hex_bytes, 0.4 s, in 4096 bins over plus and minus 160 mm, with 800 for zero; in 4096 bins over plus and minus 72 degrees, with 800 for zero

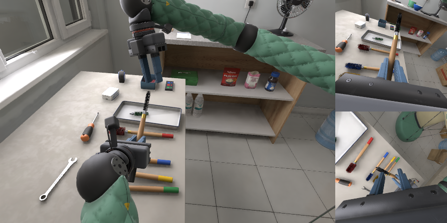R -32 252 510, 22 94 -27, 74 -34 -58, 36. L -68 389 384, 17 43 89, 99 -6 -16, 17. Camera 577, 3 59 81, 100 -4 0

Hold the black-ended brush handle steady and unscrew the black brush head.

54E7A99FB653811952AC88118276FD70C84A8BDFF9
